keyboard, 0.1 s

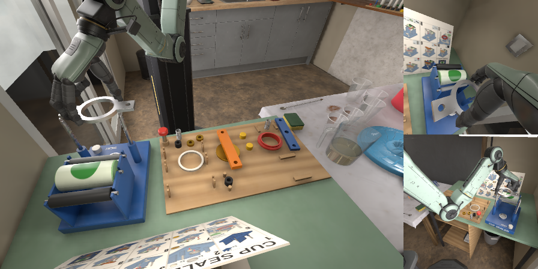R -273 279 399, 0 100 0, -64 0 -77, 96, tips 20 -3 150, 31 113 151, 8 112 150, -13 51 67. Camera 1328, -1 69 72, 100 1 0

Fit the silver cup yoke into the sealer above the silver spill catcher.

> a11 f3 x15
